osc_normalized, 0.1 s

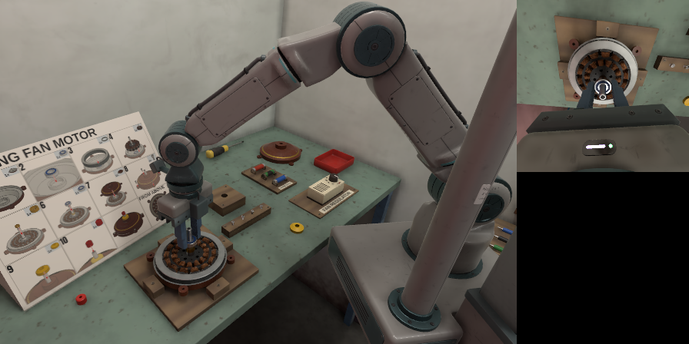R 142 554 99, -1 0 -100, 73 -68 -1, 31. Camera -415 515 590, 85 -16 -51, -16 -99 5

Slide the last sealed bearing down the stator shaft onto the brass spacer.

[0.002, -0.004, 0.000, 0.000, 0.000, 0.000, 0.17]
